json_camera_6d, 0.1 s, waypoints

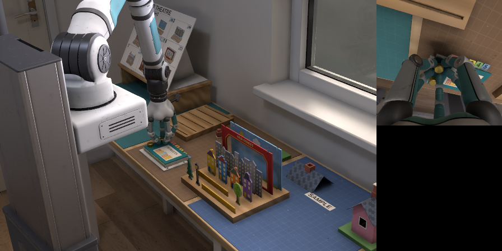R -93 43 1909, 5 89 45, -5 45 -89, 24, tips 0 -21 146, 20 -7 146, 12 16 146, -11 16 146, -19 -6 146. Base. Camera 929, -5 -89 -45
{"arm": {"position": [-0.093, 0.043, 1.909], "rotation": [0.997, -0.022, -0.067, -0.050, 0.451, -0.891], "gripper": 0.024, "thumb": [0.000, -0.021, 0.146], "index": [0.020, -0.007, 0.146], "middle": [0.012, 0.016, 0.146], "ring": [-0.011, 0.016, 0.146], "little": [-0.019, -0.006, 0.146]}, "base": [0.000, 0.000, 0.000]}

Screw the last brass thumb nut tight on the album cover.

{"arm": {"position": [-0.093, 0.043, 1.910], "rotation": [0.997, -0.023, -0.067, -0.050, 0.452, -0.891], "gripper": 0.031, "thumb": [0.000, -0.024, 0.146], "index": [0.023, -0.008, 0.146], "middle": [0.014, 0.019, 0.147], "ring": [-0.014, 0.020, 0.146], "little": [-0.023, -0.008, 0.146]}, "base": [0.000, 0.000, 0.000]}
